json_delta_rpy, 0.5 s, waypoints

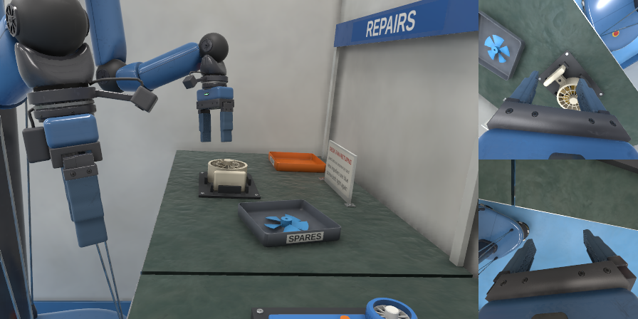R 450 -442 146, 17 -2 -98, 62 -78 12, 94. L 458 119 152, 12 -16 -98, -78 59 -19, 75. Base. Camera 700 -825 335, -18 95 -24, 98 20 7

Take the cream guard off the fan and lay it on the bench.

{"right": {"position": {"x": -0.1, "y": -0.1, "z": 0.0}}, "left": {"position": {"x": 3.8, "y": 27.6, "z": -10.8}, "rotation": {"roll": 9.6, "pitch": -1.3, "yaw": -57.6}, "grip": 0.73}, "base": {"forward": 0.0, "left": 0.1, "turn_left": 0.0}}
